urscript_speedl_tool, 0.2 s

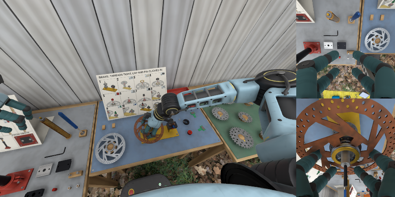R -11 516 247, -44 90 0, -1 0 -100, 79, tips 19 -48 131, 19 48 131, -19 24 130, -19 -25 131. L -409 298 157, 0 100 0, 98 0 21, 24, tips 19 20 131, 19 -20 131, -19 -20 131, -19 20 131. Base. Camera 1396, 0 76 66, 100 0 0

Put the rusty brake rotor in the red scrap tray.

speedl(in_tool([-0.035, 0.001, -0.074, 0.00, 0.00, 0.00]), a=5) # right
rq_move(107) # right
set_thumb([0.000, -0.024, 0.001]) # right
set_index([0.000, 0.037, 0.002]) # right
set_middle([0.000, 0.031, 0.000]) # right
set_ring([0.000, -0.030, 0.002]) # right
speedl(in_tool([0.000, 0.000, 0.000, 0.00, 0.00, 0.00]), a=5) # left
rq_move(201) # left
set_thumb([0.000, 0.000, 0.000]) # left
set_index([0.000, 0.000, 0.000]) # left
set_middle([0.000, 0.000, 0.000]) # left
set_ring([0.000, 0.000, 0.000]) # left
set_base([0.000, 0.000, 0.00])
